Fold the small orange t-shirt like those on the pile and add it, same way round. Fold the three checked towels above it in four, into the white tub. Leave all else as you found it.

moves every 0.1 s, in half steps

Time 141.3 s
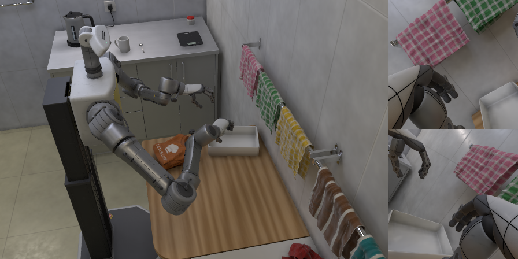C539 R528793600522590537547456577056t513514634i525586636m506587635r489588632e482764478 L510791659549587507414550489051t513483634i525416635m506415635r488415631e407795710

R532440536498524500500t500500499i500499500m500498500r500499500 L557454523497496504500e569468513
R530436536498526500500t500501500i500499500m500499500r500499500 L557446523499496504500
R528432536500526500500m500499500 L555438522499498504500
R526428535500526498500 L551432522499498504500
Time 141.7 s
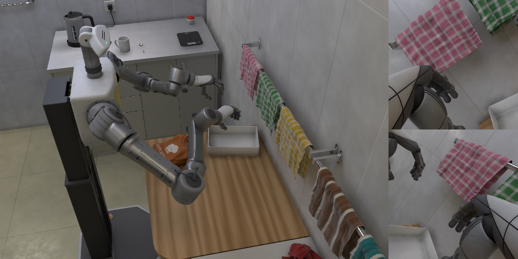C539 R537779608529590532562457566052t513516634i525585635m506585635r489585632e490763490 L523780665546589507412546487051t513483634i525416635m506415635r488415631e422788712

R524426535498526498500t500501500e547472568 L545424520
R522426535498526500500e546464569 L541422518500496502500
R520424534500524500500e544460573 L538422517499496504500
R517424532500524500500 L532422516499498504500
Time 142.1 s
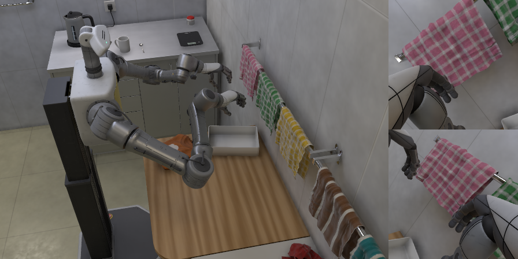C539 R542766614533591526572458555051t513517634i525585635m506585635r489585632e499756504 L532766668544590507412544485051t513483634i525416635m506415635r488415631e435778713

R513424527498522500500 L522424512
R509422526498520500500 L512424510502500500500
R506418525500516498500 L506420509502502500500e537444511
R504416523500514498500 L505416507500504500500
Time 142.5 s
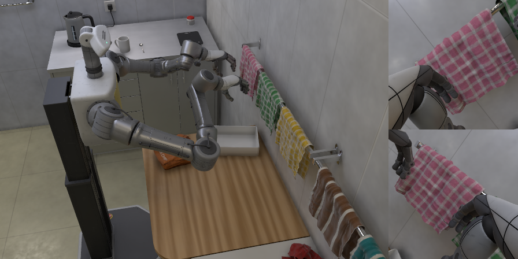C539 R545750620536591520580458544051t513517634i525585635m506585635r489585632e506747517 L537751671542591507411542485051t513483634i525416635m506415635r488415631e444767715

R502414521500512498500e521440551 L505414507500506500500
R502414521500512500500e518438548 L503414507
R502414521500512500500e515436552 L503412507500504500500
R503418519500512500500 L503416507500506500500
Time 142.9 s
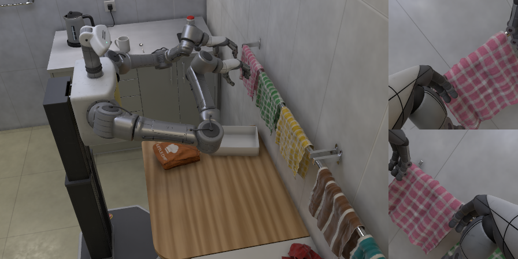C539 R546731626538591516584458535051t513517634i525585635m506585635r489585632e509734528 L538731674542591506410542488051t513483634i525416635m506415635r488415631e451755717

R505422517500512498500 L505422505
R509426518500512498500 L509426506500504498500
R517436517498512498500 L517434505
R527444517496510499500 L528442505502502498500
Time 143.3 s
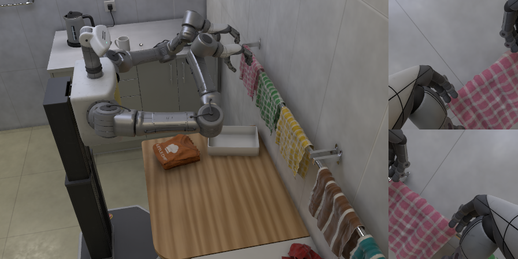C539 R549716630540591512586458528051t513517634i525585635m506585635r489585632e510723538 L541716675542591505410542491051t513483634i525416635m506415635r488415631e456744717

R540454515496508497500 L542454506504500501500
R548464515496506497500 L550464507504500501500
R543474510e497470518 L544474506504500499500
R530482505498502498500 L530482503
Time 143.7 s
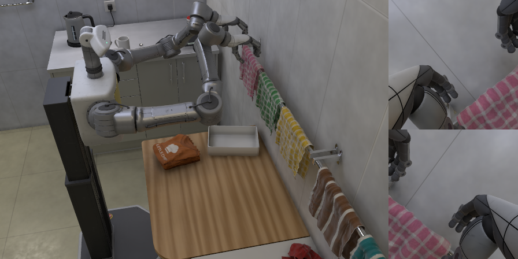C539 R558708634541591508588459525051t513517634i525585635m506585635r489585632e510715544 L550708678541591507409541492051t513483634i525416635m506415635r488415631e461737714

R514490501 L513490498
hold
L496498497
hold
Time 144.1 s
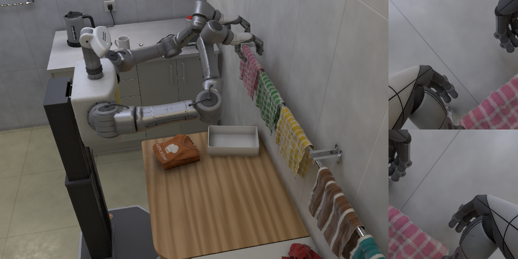C539 R560707634542591507587458525051t513517634i525585635m506585635r489585632e510713545 L552707678542591507410542492051t513483634i525416635m506415635r488415631e462736713

hold
hold
R499498496 L499498496
R499498494 L499498494
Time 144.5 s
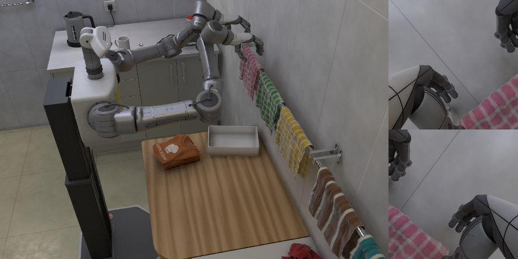C539 R561708634542591507587458525051t513517634i525585635m506585635r489585632e510714545 L552708678542591507410542492051t513483634i525416635m506415635r488415631e462736713

hold
hold
hold
R498502498 L498502498
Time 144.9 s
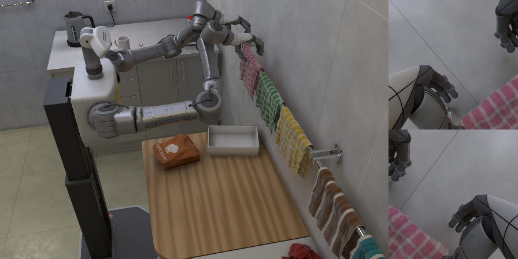C539 R561708634542591507587458525051t513517634i525585635m506585635r489585632e510714544 L553708678542591507410542492051t513483634i525416635m506415635r488415631e463736713

R500506498 L500506498
R503512496 L504510499
R507514497 L506516499
R508518499 L509520498502498500500
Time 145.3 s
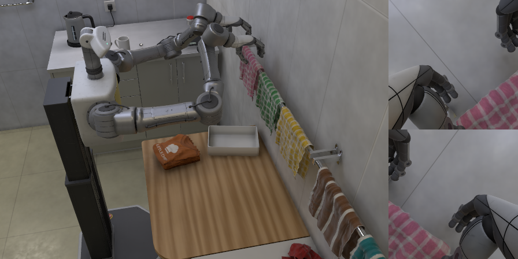C539 R562710634542591507587458525051t513517634i525585635m506585635r489585632e510715544 L554711678542591507410542492051t513483634i525416635m506415635r488415631e462738713

R508522499 L509522498
R509524498 L508522499
R509524498502500500500 L508522499
R508524499 L508522499
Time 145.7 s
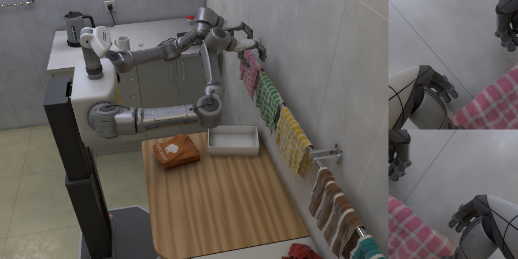C539 R564715634541591508587458525051t513517634i525585635m506585635r489585632e510719544 L556715678541591508410542492051t513483634i525416635m506415635r488415631e462741712

R508524499 L508524499
R510524500 L511524498
R510524500 L511524498
R509520498 L509520498
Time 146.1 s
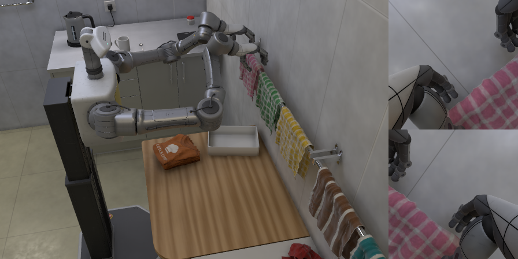C539 R567721635541591508587458525051t513517634i525585635m506585635r489585632e510722544 L559721679541591508410542492051t513483634i525416635m506415635r488415631e461744712

R507518497 L506518499
R505512497 L504512499
R502508498 L502508498
hold
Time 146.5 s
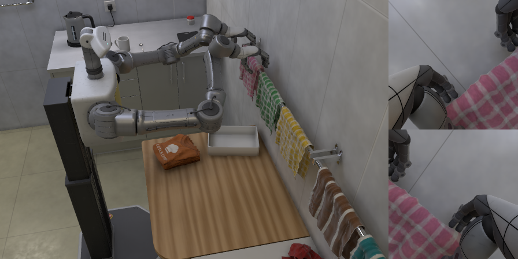C539 R568724635541591508587458525051t513517634i525585635m506585635r489585632e510724544 L560724679541591508410542492051t513483634i525416635m506415635r488415631e461746712

hold
R497498495
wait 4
R496496497 L496496497
hold
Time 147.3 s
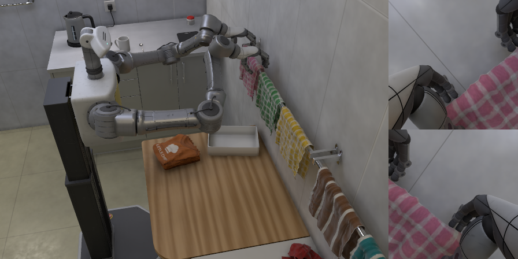C539 R568724635541591508587458525051t513517634i525585635m506585635r489585632e510725544 L560724679541591508410542492051t513483634i525416635m506415635r488415631e461746712

hold
hold
Rt501503500i500497500m500497500r500496500 Lt501496500i500503500m500503500r500503500
Rt501505500i500495500m500496500r500495500 Lt501494500i500505500m500505500r500505500
Rm500496500r500495500 Li500505500r500505500
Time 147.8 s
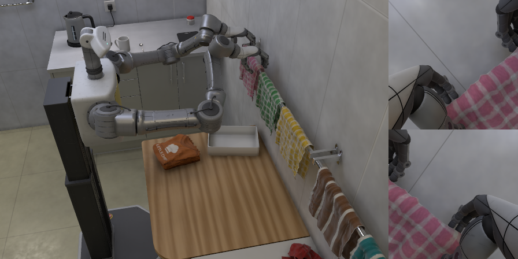C539 R568724635541591508587458525045t514520634i525581635m506581635r489581632e510724544 L560724679541591508410542492044t514478634i525419635m506419635r488419631e461746712

Rt501504500i500495500m500496500r500494500 Lt501496500i500505500m500505500r500505500
Rt501503500i500495500m500496500r500494500 Lt501496500i500505500m500505500r500505500
Rt500503500i500495500m500496500r500494500 Li500505500m500505500r500505500
Rt500503500i500495500m500496500r500494500 Lt501496500i500505500m500505500r500505500
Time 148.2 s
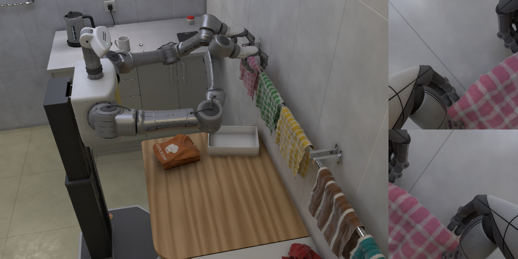C539 R568724635541591508587458525035t514524634i525575635m506577635r489574632e510724544 L560724679542591508410542492033t515474634i525425635m506425635r488425631e461746712

Rt501503500i500495500m500496500r500494500 Lt501496500i500505500m500505500r500505500
Rt501504500i500495500m500496500r500494500 Li500505500m500505500r500505500
Ri500495500m500496500r500494500 Lt501496500i500505500m500505500r500505500
Rt501504500i500495500m500496500r500494500 Lt501496500i500505500m500505500r500505500
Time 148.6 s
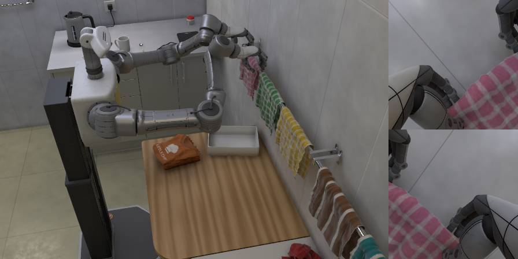C539 R568724635541591508587458525028t515528634i525571636m506572635r489568632e510724544 L560724679542591508410542492025t515470634i525429636m506430635r489430631e461746712

Rt501504500i500494499m500496500r500494499 Lt501496500i500506500m500505500r500505500
Ri500493499m500496500r500493499 Lt501496500i500507499m500505500r500505500
Rt501504500i499493499m500496500r500492499 Lt501496500m500506499r500505500
Ri499498499m500495500r500498499 Lt501496500i499503499m500507499r500505500
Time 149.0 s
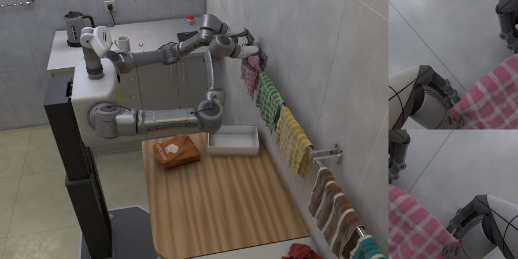C539 R569723635542591508587458525019t516532634i525569636m506568636r489565633e510724544 L561724679542590508410542492018t516466634i526431636m506433636r488436632e461746712

Rt501504500i499499499m500495500 Lt501495500m500502499r500506500
Rm500494499 Lr500507499
Rt500503501m500498499 Lt501494499r500502499
Rt500503501i500499500 Lt501493499
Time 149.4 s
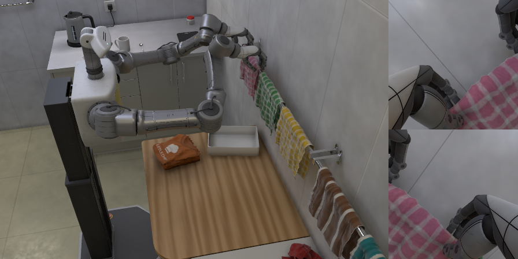C539 R568723635542590508587458525018t516535635i525569636m506569636r489566632e510724544 L560723679542590508410542492017t516465635i525431636m506432636r488435633e461746712

Rt501504500 Lt501496499i500504499r500504498
Rt501507500 Lt501492498i499507498m500504498
Rt501507499 Lt501488497i499509498m500506498
Rt501504499i500497499 Lt501486496i499510497
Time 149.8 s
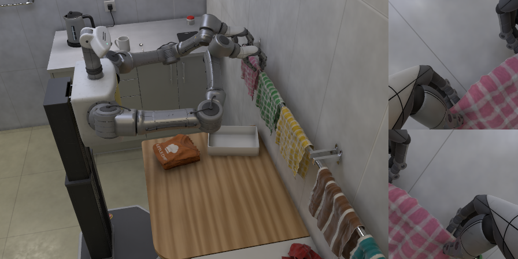C539 R568723635542591508587458525017t516537636i525570636m506570636r489566632e510724544 L560723679542590508410542492017t516464635i525431636m506432636r488435632e461746712

Rt501509497i499494498m500495498 Lt501486496m500506498
Rt502513496i499491498m500493498r500497499 Lt501486496
Rt502516495i499490498 Lt501486496
Rt502515495 Lt501486496
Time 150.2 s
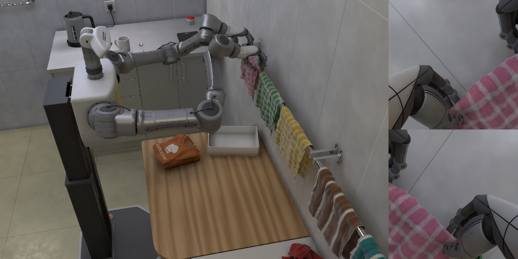C539 R568723635542591508587458525016t516537635i525570636m507569636r489566632e510724544 L560723679542590508410542492016t516464635i526431636m506432636r488435632e461746712

Rt502515495 Lt501486496
Rt502515495 Lt501487496
Rt502514495 Lt501487496
Rt502514496 Lt501487496
Rt501514496 Lt501487496
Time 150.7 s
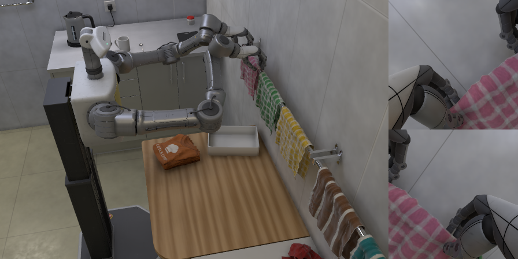C539 R568723635542591508587458525016t516537635i525570636m507569636r489566632e510724544 L560723679542590508410542492016t516464635i526431636m506432636r488435632e461746712

Rt501514496 Lt501487496i498510497
Rt502514496r500497499 Lt501487496
Rt502514496 Lt501487496
Rt502514496 Lt501487496
Rt502514496 Lt501487496
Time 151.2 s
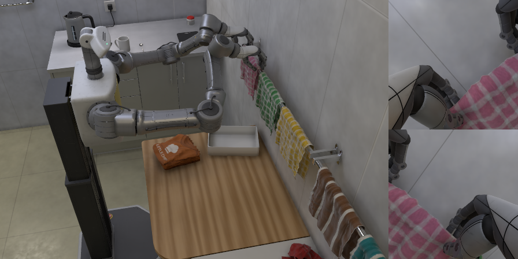C539 R568723635542591508587458525015t516537635i525569636m507569636r489566632e510724544 L560723679542590508410542492016t516464635i525431636m506432636r488435632e461746712

Rt502514496 Lt501487496
Rt502514496 Lt501487496
Rt502514496 Lt501487496
Rt502514496 Lt501487496
Rt502514496 Lt501487496
Rt502514496 Lt501487496
Rt502514496 Lt501487496
Rt502514495 Lt501487496
Rt502514495 L496502497t501487496
R496500497t502514496 L494500497t501487496
Rt501514496 L494498497t501487496
R494498497t501514496 L495496495t501487496
R494496497t501514496 L493494495t501487496
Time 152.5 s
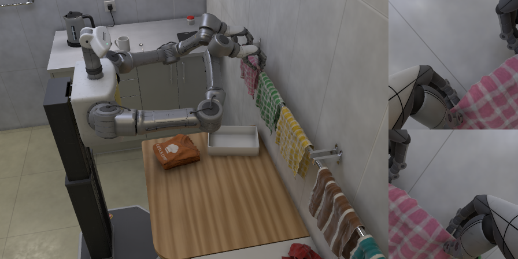C539 R568723635542591508587458525013t517539634i525569636m507568636r489565632e510724544 L560723679542590508410542492014t517462634i525432636m506433636r488437632e461745712

R496498497t501508498i499494498m500496498 L494496497t501493498i500507498m500504498
R498500498t500504499 L496500497t500497499m500503499
R498500498t500503499m500498499 L498500498t499499500i500505499
Rt500504498i500497499m500497499r500499500 L497498495t499497499i499505499r500501500
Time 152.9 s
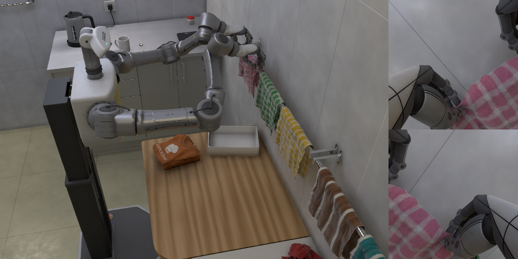C539 R567722635542591508587458525003t518545633i524565635m507565635r489563631e510723544 L559721679542590508410543492003t518455632i525436635m506436635r488439631e461745712

R497498495t500505498i500496499 L497496495t500496499i499506499
R497496495t500506498e502492500 L494496497500502502500t500495498i499506498m500502499
R494494497t500505498r500499500 L494494497t500496498m500502499r500501500
R494494497t500505498 L494494497t500496499
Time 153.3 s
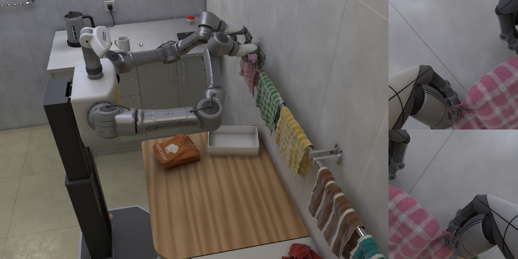C539 R567721635541591508587458525000t518547632i525563634m507564635r489562631e510722543 L558721679541591507409542492000t518454632i524438634m506437634r488441631e461744712

R494494497t500504498 L495492495t500496499m500502500
R495492495t500504499r500499500 L495492495t500496499r500501500
R495492495t500504499 L495490495t500496499
R494494497t500504499 Lt500496499
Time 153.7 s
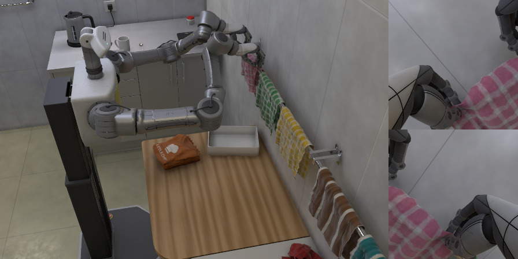C539 R566720635541591508587458525000t518548632i525564635m507564635r489561631e510722543 L558720678541591507409542492000t518453632i524438634m506438635r488442631e461744712

R496496497t500504499i499497499r500499500 Lt500496498r500501500
Rt500504499 Lt500496498i499505499m500502499
Rt500504499 Lt500496498
Rt500504498m500498499r500499500 Lt500495499r500501500
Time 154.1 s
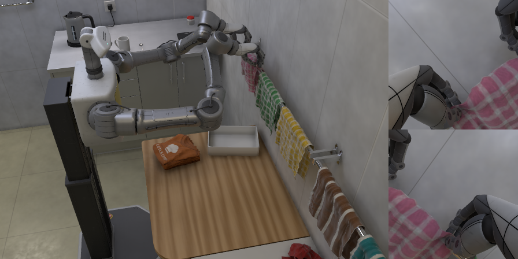C539 R566720635541591508587458525000t518548632i524564635m507564635r489560631e510721544 L558720679541591507409542492000t518454632i524439635m506439634r488442631e461743712

Rt500504498i500496499 Lt500495499
Rt500504498 Lt500495499
Rt500505499 Lt500494498
Rt500505499 Lt500494498i500505498r500501500
Rt500505499 Lt500494498
Rt500505498m500497500r500499500 Lt500494498
R496496497t500508496i499494498m500496499 L496496497t500492497i499507498m500503499
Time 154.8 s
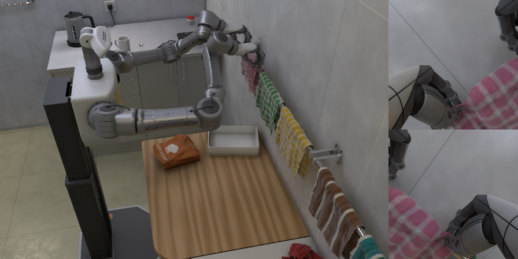C539 R566720635541591508587458525000t518548633i525563635m507564634r489559631e510721544 L558720678541591507409542492000t518454633i525438635m506438634r488444631e461743712

R496488497t501517492i498489496m499494498r500497499 L496488497t501483493i498512496m500506498
R496478497t502521490i498487495m499493497 L496478497t502479490i498514494m500507497
R495464495t502522490 L494464497t502478490i498515494r500502499
R493454495t502522490 L492454497t502478490i497515494m499507497
